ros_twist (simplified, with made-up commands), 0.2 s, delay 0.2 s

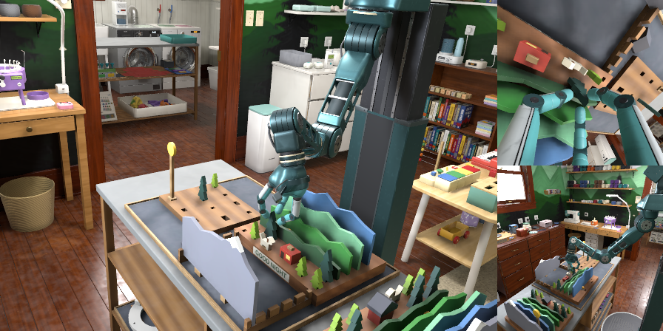R 515 165 119, 2 -29 -96, 3 -96 29, 27, tips 0 -22 152, 19 11 153, -19 11 152. Base. Camera 1149 875 645, -56 -74 -39, -81 58 6

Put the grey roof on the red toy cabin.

twist: {linear: {x: 0.001, y: 0.000, z: 0.015}, angular: {x: 0.01, y: -0.06, z: 0.00}}
gripper: {position: 0.030}
thumb: {thumb_x: 0.000, thumb_y: -0.016, thumb_z: -0.001}
index: {index_x: 0.011, index_y: 0.006, index_z: -0.002}
middle: {middle_x: -0.012, middle_y: 0.007, middle_z: 0.000}
cmd_vel: {linear: {x: 0.000, y: 0.000}, angular: {z: 0.00}}
